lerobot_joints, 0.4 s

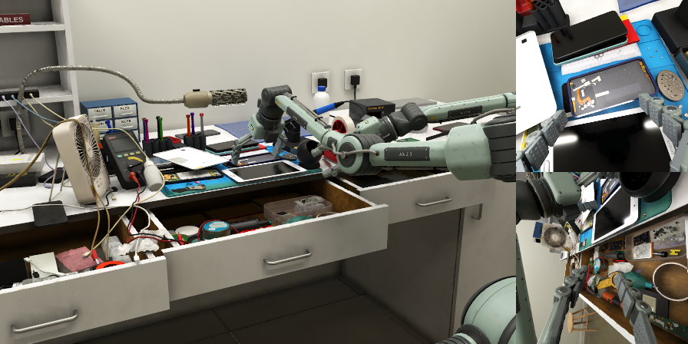R joints 88 16 -96 87 -109 22 -74, 639 221 68, 38 81 -45, -13 -44 -89, 51. L joints 72 10 -6 35 12 -73 -4, 882 300 25, 57 0 -82, 0 -100 0, 116. Torso joints 235. Camera -548 968 475, 86 -41 -30, -43 -90 -2
{"right_j1.pos": 87.8, "right_j2.pos": 15.8, "right_j3.pos": -95.8, "right_j4.pos": 87.3, "right_j5.pos": -109.4, "right_j6.pos": 21.5, "right_j7.pos": -74.4, "right_grip.pos": 44, "left_j1.pos": 72.3, "left_j2.pos": 9.5, "left_j3.pos": -6.2, "left_j4.pos": 34.7, "left_j5.pos": 11.8, "left_j6.pos": -72.5, "left_j7.pos": -4.4, "left_grip.pos": 100, "t1.pos": 234.5}

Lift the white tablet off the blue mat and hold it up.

{"right_j1.pos": 66.7, "right_j2.pos": 9.2, "right_j3.pos": -81.9, "right_j4.pos": 75.3, "right_j5.pos": -137.5, "right_j6.pos": 10.0, "right_j7.pos": -66.4, "right_grip.pos": 34, "left_j1.pos": 71.9, "left_j2.pos": 9.4, "left_j3.pos": -6.2, "left_j4.pos": 33.5, "left_j5.pos": 11.7, "left_j6.pos": -70.5, "left_j7.pos": -4.5, "left_grip.pos": 100, "t1.pos": 234.6}
